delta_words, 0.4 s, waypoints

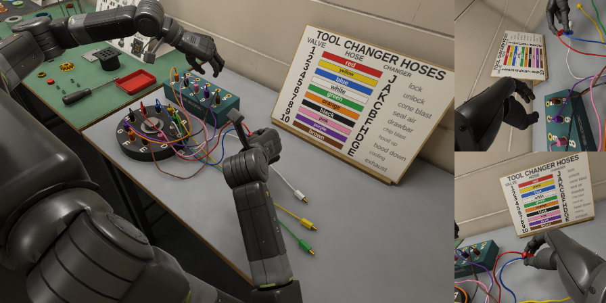R 67 525 537, -31 62 72, 91 -4 42, 13, tips 13 38 126, 24 64 126, 7 69 125, -10 43 56, -22 41 51. L -54 461 763, 23 90 36, -95 13 28, 26, tips 15 -26 124, 23 -68 125, 6 -68 125, -10 -40 66, -21 -39 60. Base. Camera 645, 0 73 68, 100 0 0

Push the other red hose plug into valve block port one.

R left 8 up 20 away 51 tipaway 16 cw 2 tipleft 8 close 12t503519494i498490497m499494498r500500501l501500500 L right 11 up 25 near 24 cw 18 tipleft 3 open 1t500500500m500499500r500500500l500500500 B500500500
